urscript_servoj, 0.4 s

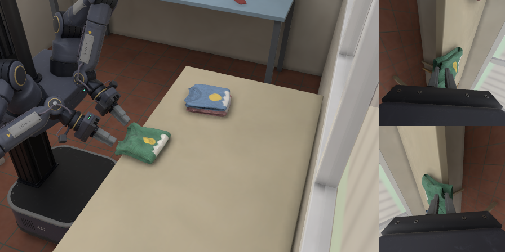R joints 76 89 72 143 -164 69 -17, 446 -196 32, 84 13 -52, -53 3 -85, 14. L joints -34 61 11 123 -140 64 67, 442 -79 34, 82 -23 -52, 53 -3 85, 14. Torso joints 488. Base. Camera 1043 -1069 996, -25 71 -65, 94 35 2
servoj([1.3275, 1.5542, 1.2534, 2.4911, -2.8596, 1.1975, -0.2952]) # right
rq_move(223) # right
servoj([-0.5994, 1.0624, 0.1837, 2.1517, -2.4393, 1.1214, 1.1721]) # left
rq_move(222) # left
set_torso([0.488])
set_base([0.000, 0.000, 0.0000])

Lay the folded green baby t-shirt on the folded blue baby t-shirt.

servoj([1.4065, 1.7730, 1.3313, 2.5386, -2.8508, 1.2950, -0.5249]) # right
rq_move(174) # right
servoj([-0.6175, 1.0689, 0.1951, 2.1794, -2.4282, 1.1597, 1.1942]) # left
rq_move(174) # left
